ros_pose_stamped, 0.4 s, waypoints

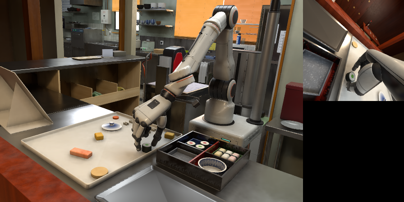R 598 -48 965, -5 -17 -98, 97 -25 0, 30, tips 21 31 177, 22 102 178, 9 62 105, -14 57 94, -30 55 84. Base. Camera 1295 524 1407, -75 -60 -28, -64 77 5
pose: {position: {x: 0.5980, y: -0.0476, z: 0.9653}, orientation: {x: 0.786, y: 0.612, z: -0.072, w: 0.054}}
gripper: {position: 0.0298}
thumb: {thumb_x: 0.0212, thumb_y: 0.0308, thumb_z: 0.1768}
index: {index_x: 0.0217, index_y: 0.1016, index_z: 0.1784}
middle: {middle_x: 0.0089, middle_y: 0.0620, middle_z: 0.1054}
ring: {ring_x: -0.0142, ring_y: 0.0567, ring_z: 0.0935}
little: {little_x: -0.0301, little_y: 0.0555, little_z: 0.0841}
base: {forward: 0.0000, left: 0.0000, turn_left: 0.000}

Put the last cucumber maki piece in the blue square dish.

pose: {position: {x: 0.5979, y: -0.0478, z: 0.9667}, orientation: {x: 0.783, y: 0.615, z: -0.072, w: 0.053}}
gripper: {position: 0.0170}
thumb: {thumb_x: 0.0213, thumb_y: 0.0398, thumb_z: 0.1765}
index: {index_x: 0.0218, index_y: 0.0929, index_z: 0.1777}
middle: {middle_x: 0.0088, middle_y: 0.0623, middle_z: 0.1043}
ring: {ring_x: -0.0143, ring_y: 0.0564, ring_z: 0.0931}
little: {little_x: -0.0298, little_y: 0.0554, little_z: 0.0840}
base: {forward: 0.0002, left: 0.0000, turn_left: 0.001}
